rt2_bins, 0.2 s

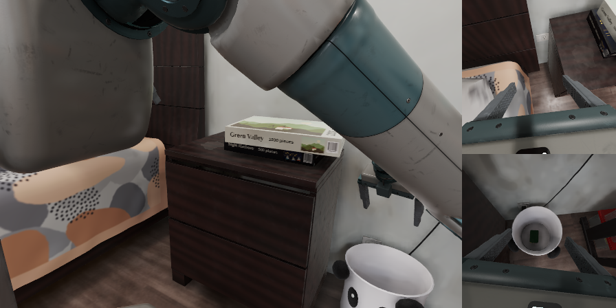R 748 -425 480, 50 -14 -85, -27 -96 0, 128. L 597 433 771, 54 -3 -84, -5 -100 0, 113. Camera -134 -397 874, 82 50 -29, 52 -85 2

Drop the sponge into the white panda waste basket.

1 128 128 128 128 128 128 0 128 128 128 128 128 128 30
